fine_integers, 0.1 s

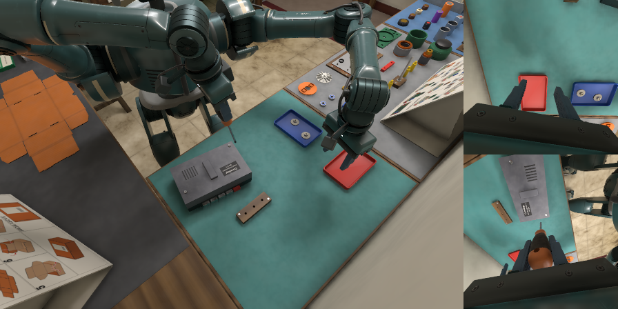R 356 44 247, -5 21 -98, -99 -14 2, 33. L 508 287 111, 0 0 -100, -100 -8 0, 55. Base. Camera 756 -77 676, -53 18 -83, 39 92 -5
35604,4409,24745,-22683,19706,2633,3254,50847,28748,11098,-23114,21245,33,5548,0,0,0

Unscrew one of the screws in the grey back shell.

33294,5639,25235,-24308,19232,1221,43,50832,28628,11134,-23097,21238,2,5548,-18,3,0
